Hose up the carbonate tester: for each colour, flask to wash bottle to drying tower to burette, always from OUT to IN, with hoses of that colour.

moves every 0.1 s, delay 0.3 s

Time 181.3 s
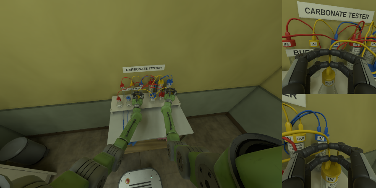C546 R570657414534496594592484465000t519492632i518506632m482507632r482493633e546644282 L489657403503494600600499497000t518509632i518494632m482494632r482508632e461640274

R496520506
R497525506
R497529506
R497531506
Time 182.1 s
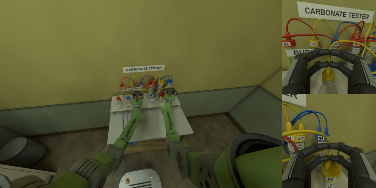C546 R570657414534496594593484466000t519492632i518506632m482507632r482493633e546644283 L489657403503494600600499497000t518509632i518494632m482494632r482508632e461640275

R498509503 L500509500
R498500503 L500501500
R498494502 L500496499
R498493502 L500495498
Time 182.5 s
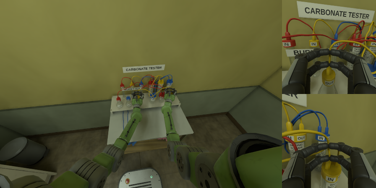C546 R570656412534497594592482466000t519492632i518506632m482507633r482494633e546645279 L489657402503496600600499497000t518509632i518494632m482494632r482508632e461641271

hold
Lt501483488i500524481m500525481r500475481
Lt501482487i500525480m500526480r500474480
Lt500482486i500526478m500527478r500473479
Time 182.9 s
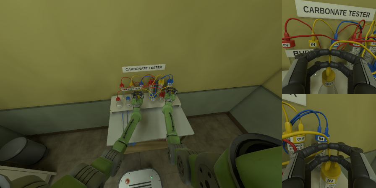C547 R570655409535499594592482465000t519492632i518506632m482507633r482493633e545645274 L489655398503498600600500497000t518509632i518494632m482494632r482508632e460642265

Rm500472477
hold
hold
hold
hold
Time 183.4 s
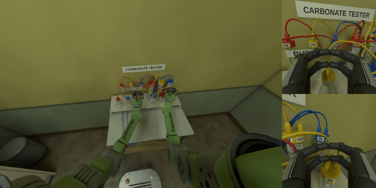C547 R570655409536498593592482465000t519492632i518506632m482507633r482493633e545645274 L489655398503498600600500497000t518508632i518494632m482494632r482508632e460642265

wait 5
R497496499t499514489i500478482m500476481r500521482 L499498497t500486488i500522482m500522482r500478482
R496496497t500501495i500495492m500494492r500505492 L498498495t500499495i500504492m500505492r500494492
R495496493t500486500i500515498m500513497r500486497 L498498491499500500500t500513500i500485498m500485498r500513498
R492496488499502502500t500482500i500521499m500520499r500480499 L498498485498500500500t501518500i500478500m500479499r500519499
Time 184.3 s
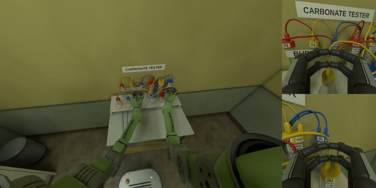C547 R570655408536498593592482464000t519491632i518506632m482507633r482493633e545645273 L489655398503498600600500497000t518509632i518494632m482494632r482508632e459642264

R485497478496502505500t500480502i500524501m500522500r500478499 L493500476493499500500t501519502i500478502m500478501r500521501
R479497471492501509500t500490500i500513501m500512501r500482500 L487503470487498500500t500512500i500488501m500488501r500512501
R471501470487499512500i500505500r500492500 L480503470482498500500t500503499m500496500r500504500
R464503472483498513500t500501499r500500501 L474505473479499501500t500499500
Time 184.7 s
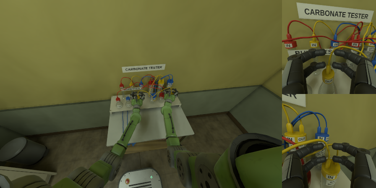C547 R567654404538502593592484463032t519475631i518523631m482523631r482477630e544647268 L488655392502502600600500498032t519525631i518477631m482477631r482523630e458643258

R457507473480496513500i500499500m500499500 L468507475476498501500t500497500
R452509472477494513500t500502500r500503500e496501492 L462510474473497500500t500498500
R448513470476492512500r500502500e495501497 L459514471471496499500e491483490
R446517469476492510500e494500502 L458521468471495499500
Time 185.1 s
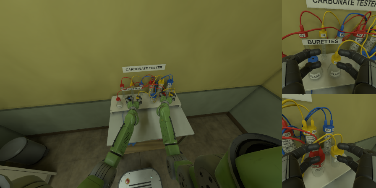C547 R554657393532529590595493468040t519472630i518528631m482528631r482471631e543648260 L478658382499530595600500501039t519528631i518473631m482473631r482527631e453640249

R446522468476493508500e493499505 L456528466472492499500
R447527468477493506500 L454534465472490498500
R447529468477493504500 L454535463472490497500
R448530469477493503500 L454534462472491496500
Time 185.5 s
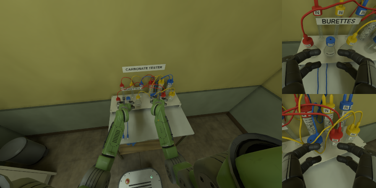C547 R531665379517561578598498480038t519473631i518527631m482527631r482473631e540648259 L461667368494565576600500508038t519527631i518473631m482473631r482527631e450634245

R448529468477493502500 L453532460473494496500
R449528466478493501500 L452528457473498497500
R449525463479493501500 L452524453473501497500
R450524460479493501500 L452521452473503496500
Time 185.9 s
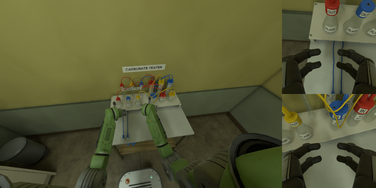C547 R509678365507583556600498491038t519473631i518527631m482527631r482473631e536646263 L443681352492589546598499519038t519527631i518473631m482473631r482527631e447631246

R451521459479493500500 L457519457476503497500
R451521459479493499500 L466515466480503498500
R453520461480494499500 L478509478487502500500
R456519463482494499500 L488504489493500501500
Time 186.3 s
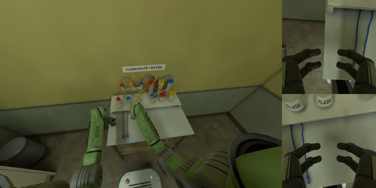C547 R488688349502595530600498502038t519473631i518527631m482527631r482473631e529644267 L425691332499599512599499515038t519527631i518473631m482473631r482527631e443628249

R467515471486496499500 L496501496
R481509482491498499500
R492504492495499500500
R498501497 L501500499500500500500
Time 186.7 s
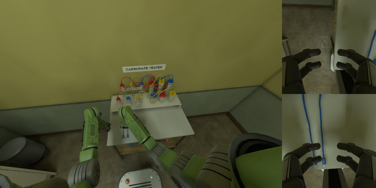C547 R470696333502600506599497512038t519473631i518527631m482527631r482473631e520640272 L419693326500600501599500513038t519527631i518473631m482473631r482527631e441627251

R500500499
hold
hold
hold
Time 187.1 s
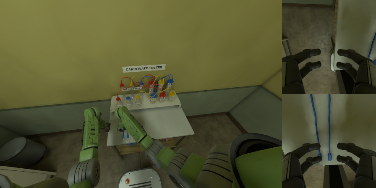C547 R467697330502600501599498513038t519473631i518527631m482527631r482473631e518639273 L419693326500600500599500513038t519527631i518473631m482473631r482527631e441627252

hold
L501499499
R503500500 L502499499
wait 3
R501502499t500504500i500495500m500495500r500505500
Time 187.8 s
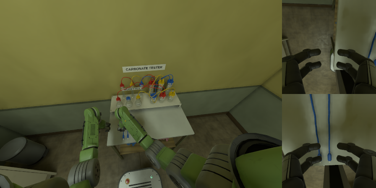C547 R468697331502600501599498513038t519473631i518527631m482527631r482473631e518639273 L419694326500600500599500513038t519527631i518473631m482473631r482527631e441627252

R502507497
R503514495500500501500i500495500m500495500r500505500
R503518494499500502500t500503500i500495500m500495500r500505500
R503519496i500495500m500495500r500505500
R502518497t500503500i500495500m500495500r500505500
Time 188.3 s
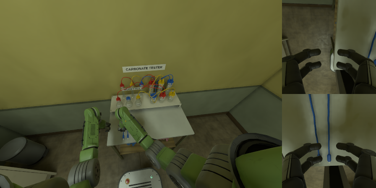C547 R468699330502600501599497513031t519476631i518523630m482523631r482477631e519640272 L419694326500600500599500513038t519527631i518473631m482473631r482527631e441627252

R501514498t500503500i500495500m500495500r500505500
R501509499t500504500i500495500m500495500r500505500
R501504500501500501500t500504500i500495500m500495500r500505500
Rt500504500i500495500m500495500r500505500
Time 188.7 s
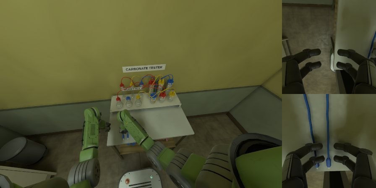C547 R469707329501600500599499512023t519479631i518518630m482518631r482482631e520641272 L419693326500600500599500513038t519527631i518473631m482473631r482527631e441627252

Rt500504500i500495500m500495500r500505500
Rt500504500i500495500m500495500r500505500
Rt500504500i500495500m500495500r500505500
Rt500504500i500495500m500495500r500505500
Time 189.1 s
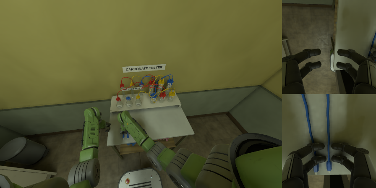C547 R468709329500600501599500512012t519484631i518512631m482512631r482486631e520641272 L419694326500600500599500513038t519527631i518473631m482473631r482527631e441627252

R502500498t500505500i500495500m500495500r500505500
R502497499t500505500i500495500m500495500r500501500
R503488500t500505499i500494499m500494499r500501499 L502499500
R507479502t500506499i500494499m500493499 L505500500
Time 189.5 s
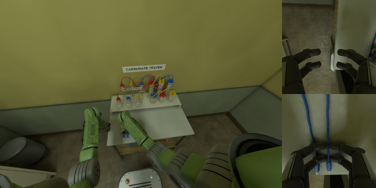C547 R468708329500600500599500512002t519489631i518507631m482507631r482489631e520641272 L419694326500600500599500513038t519527631i518473631m482473631r482527631e441627252

R518473510500500500500t500503497i500496497m500496497r500506497 L516501500
R531473518t500505496i500492495m500493495r500510495 L530502499
R544475527t500508494i500489492m500490493r500514493 L548504501
R553478531i500489493 L561506502
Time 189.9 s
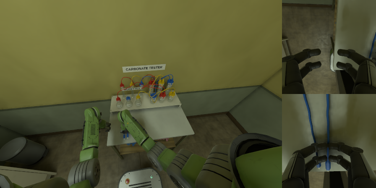C547 R470703330500600501599500512000t519491633i518506633m482504632r482487632e522641271 L420694326500600500599500514038t519527631i518473631m482473631r482527631e442627251

R555479533500499499500 L567507502
R550482530 L565506501
R535487521 L552505501
R520492512 L535502501
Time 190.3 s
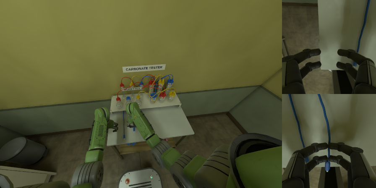C547 R488693341499600500599501512000t519491632i518505632m482505632r482489632e528640276 L441696327499600500599501513038t519527631i518473631m482473631r482527631e447629250

R508496504 L518501500
R503497501 L507500499
hold
hold
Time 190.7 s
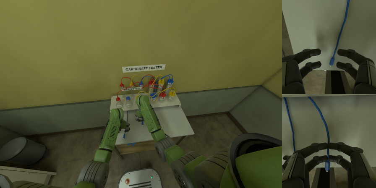C547 R501688349500600500599500513000t519491632i518505632m482505632r482489632e530639279 L459698327499600500599501513038t519527631i518473631m482473631r482527631e449630251

R500500499
hold
hold
hold
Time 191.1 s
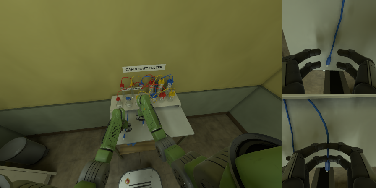C547 R502688349500600500599499513000t519491632i518505632m482505632r482489632e530639279 L460698328500600500599500513038t519527631i518473631m482473631r482527631e450630251

hold
R499499499
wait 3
L502503500500503500500t500495500i500505500m500505500r500495500
L503507500500507500500
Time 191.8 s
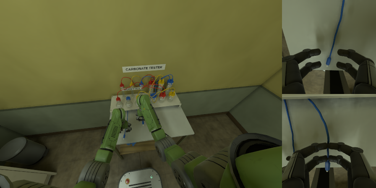C547 R501688349501600500599499513000t519491632i518505632m482505632r482489632e530639279 L460698328500600500599500513038t519527631i518473631m482473631r482527631e450630251

L504512500500512500500i500505500m500505500r500495500
L505516500500515500500t500498500i500505500m500505500r500495500
L504518500500513500500t500498500i500505500m500505500r500495500
L503517500500508500500t500498500i500505500m500505500r500495500
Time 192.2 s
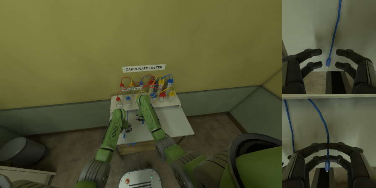C547 R501688349500600500599499513000t519491632i518505632m482505632r482489632e530639279 L461701328500600500600500504029t519522631i518477631m482477631r482523631e450630252

L501513499500504500500t500497500i500505500m500505500r500495500
L501508500t500496500i500505500m500505500r500495500
L500505499t500496500i500505500m500505500r500495500
Lt500496500i500505500m500505500r500495500
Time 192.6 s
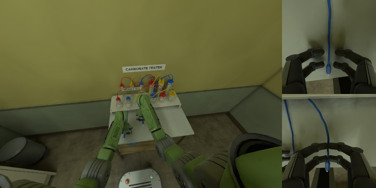C547 R501688349500600500599499513000t519491632i518505632m482505632r482489632e530639279 L463708328500600499600500491021t518520631i518483631m482483631r482517631e451632253

Lt500497500i500505500m500505500r500495500
Lt500496500i500505500m500505500r500495500
Lt500496500i500505500m500505500r500495500
Lt500496500i500504500m500505500r500496500
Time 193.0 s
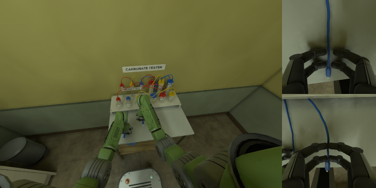C547 R501688350500600500599500513000t519491632i518505632m482505632r482489632e530639279 L463709329500600500600500490011t518515630i518489630m482488630r482512630e450632254

L500500498t500496500i500504500m500505500r500495500
L500496498t500496500i500505500m500505500
L500487499t500495500m500501500r500499500e500493500
Re500502500 L500475502t500495500i500506500r500500499
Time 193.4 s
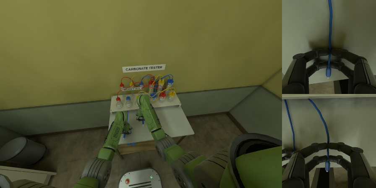C547 R501688349500600500599499513000t519491632i518505632m482505632r482489632e530639279 L463709329500600500600500490002t519511630i518493631m482491631r482509631e451632254

R501497500502500501500 L499464508502499500500t500499499i500502499m500503498r500497498e500488504
R502496502504501501500e502505496 L498457516504499499500t500496497i500506496m500508496r500492496
R504488510511502501500e503505491 L499455526511498498500t500494495i500510493m500511494r500489494
R507484515518503501500e506510485 L499461533518496498500t500493495i500511493m500512494r500488494
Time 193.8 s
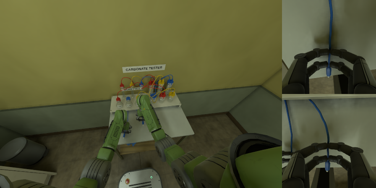C547 R501688349500600501599500513000t519491632i518505632m482505632r482489632e531639278 L463700330500600501600500491000t518509633i518494633m482491632r482510632e451630253

R508476521525504501500e507509479 L500465537524494498500e498501491
R509474523528505501500 L500468538527494498500m500511494
R510472525529504500500 L501469539529494498500
R511473526529504500500 L501470539530494499500
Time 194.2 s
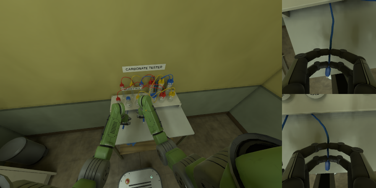C547 R504681356499597524600499509000t519491632i518505632m482505632r482489632e533642272 L462683343502597523600499496000t518509631i518494632m482492632r482508632e450627252

R512472526530504499500 L502470537530494499500
R514471526530505499500 L504469535530494499500
R517468526530504498500 L506467531531494500500
R521465526530504497500 L508465527531495501500
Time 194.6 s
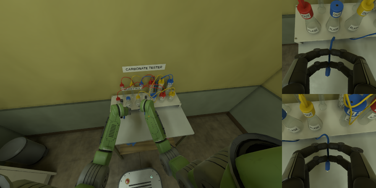C547 R508669369502579561600497502000t519491632i518505632m482505632r482489632e536645264 L462670361500580560600497504000t518509631i518495632m482492632r482508632e450631248

R523464526530504497500 L509464525531496501500
R523467528530504496500 L508466526531496501500
R520476532529503496500 L507476530529497502500
R515487536526502496500 L505487534526497502500
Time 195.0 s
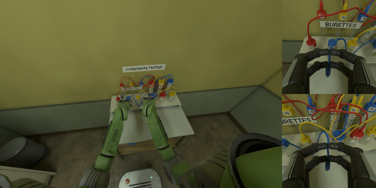C547 R516655381508548587600495494000t519491632i518506632m482505632r482489632e539648258 L465655374494548587599495510000t518509631i518495632m482492632r482508632e450635245

R509498536522500497500 L503498534522498502500
R505505533518499497500 L501505532517499502500
R502507524512499498500 L500507523512500501500
R501504514507499499500 L500503514507500501500
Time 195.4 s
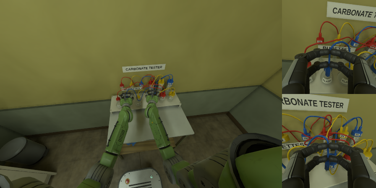C547 R523647395512513598599494489000t519491632i518506632m482505632r482489632e539648261 L466647388489513598599493512000t518509631i518495632m482492632r482508632e453640252

R501501506 L500501505504500500500
R500500502502500500500 L499499501
L499500500501500500500
hold
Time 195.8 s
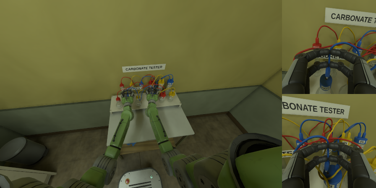C547 R523649402511501599599493489000t519491632i518506632m482505632r482489632e538647265 L467649395489501599599494511000t518509631i518495632m482492632r482508632e454643258

hold
hold
hold
hold
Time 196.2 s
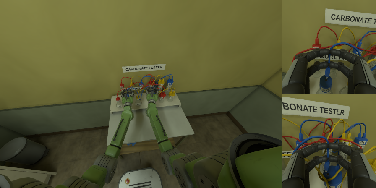C547 R523649403511500599599493489000t519491632i518506632m482505632r482489632e538647266 L466649396489500599599494511000t518509631i518495632m482492632r482508632e454643259

hold
hold
hold
L499499499
hold
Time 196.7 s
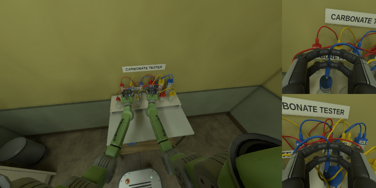C547 R523649403511500599599493489000t519491632i518506632m482505632r482489632e538647266 L466649396489501599599493511000t518509631i518495632m482492632r482508632e454643259

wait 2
R499500497500500496500 L499500496502500499500
R498502495501500492500 L499502493504500499500
R497503495501500491500 L498504494505499499500
R498505497500500492500 L499504497504499499500
R499506500500500495500 L499505500503500499500
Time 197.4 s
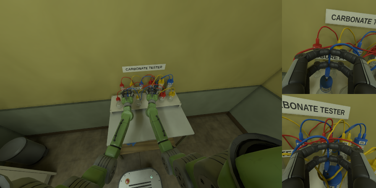C547 R523649402511499599599488489000t519491632i518506632m482505632r482489632e538647266 L466650394489498599599492511000t518509631i518495632m482492632r482508632e454644258

R501506503 L500506503
R501506503 L500506503
R501506502 L500505502
R500505499 L499506499
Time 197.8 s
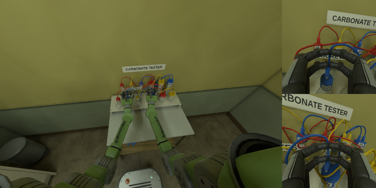C547 R523652403511498599597480489000t519491632i518506632m482505632r482489632e538647266 L466652395488494599599491511000t518509631i518495632m482492632r482508632e454645258

R500505497 L499505497
hold
hold
hold
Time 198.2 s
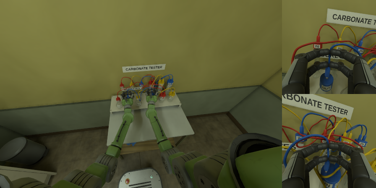C547 R523653404511498599597481489000t519491632i518506632m482505632r482489632e538647268 L465653396488493599599491511000t518509631i518495632m482492632r482508632e454644260

R500512500t500509494i500486491m500487492r500514492 L500512500t500492495i500512492m500514492r500487492
R499520500t500514490i500479485m500480485r500521486 L499520500t500487491i500519486m500521486r500480486
R499523500t500518486i500474478m500475479r500526480 L499524500t500483487i500525480m500526480r500475480
R501527499r500526480 L499527499i500525479m500525479r500474479
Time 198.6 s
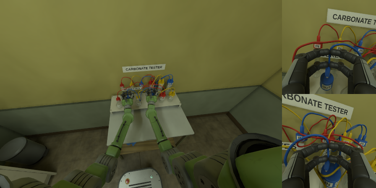C547 R523654404511498599597481489000t519491632i518506632m482505632r482489632e538647268 L465654396488493599599491511000t518509631i518495632m482492632r482508632e454644261

R502530500 L499530499
R501529501 L500529501m500525480r500474480
R501530501
hold
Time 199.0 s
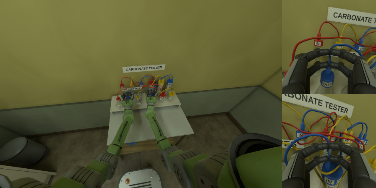C546 R522656406511495599597481488000t519492631i518506632m482505631r482491631e537647273 L465656398488491599599490511000t518509631i518495631m482493631r482508631e455644266

hold
R500519500 L500519501
R500508500 L500508501
R500500500 L500501501
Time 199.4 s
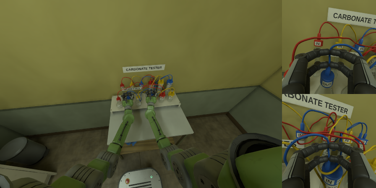C546 R522657408511495599597481488000t519492631i518506632m482506631r482491631e537646276 L465656400488491599599490511000t518509631i518495631m482493631r482508631e455644268

R500495499 L500495499
R499495498 L500495498
hold
Lt500484488i500523481m500523482r500476482
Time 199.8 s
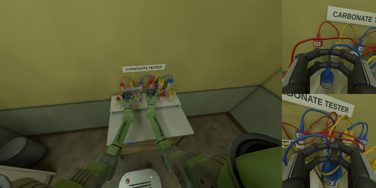C547 R522655404511498599597480489000t519492631i518506632m482505631r482491631e537647268 L465655396488494599599491511000t518509631i518495631m482493631r482507631e454644260

R499497498 Lt500485490i500521484m500521485r500478485
Lt500489493i500516489m500516489r500484489
Lt500491494i500513491m500513491r500486491
Lt500490494i500515490m500515491r500485491
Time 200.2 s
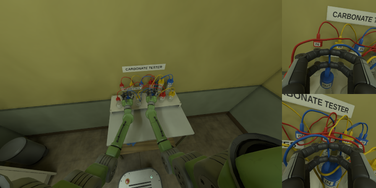C547 R522655403511498599597480489000t519492631i518506632m482505631r482491631e537647267 L465655395488494599599491511000t518509631i518495632m482493631r482507631e454644259

Rt499515489i500477482m500478483r500522484 Lt500492494i500512491m500512492r500488492
R499498497t499502495i500493492m500494493r500507493 L499498497t500502497i500499496m500500496r500500496
R498498493t500487500i500513498m500514499r500489499 L500498493500500500500t500513500i500484499m500486499r500514499
R497498488499500501500t500482500i500521499m500522500r500482500 L501498489499500500500t500517500i500479499m500481499r500519499
R499498481496501503500t500481501i500524500m500523500r500480500 L501499481495500501500t500518501i500480501m500481500r500519500
